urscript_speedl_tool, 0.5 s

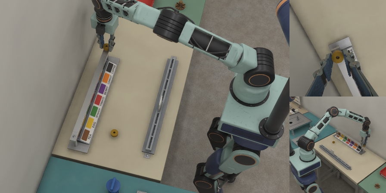R -114 1622 1237, 0 100 0, 92 0 -38, 29. Base. Camera 2585, 2 85 52, 100 -3 0

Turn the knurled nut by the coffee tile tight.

speedl(in_tool([0.001, 0.000, 0.000, -0.01, -0.01, 1.91]), a=5)
rq_move(255)
set_base([0.000, 0.000, 0.000])
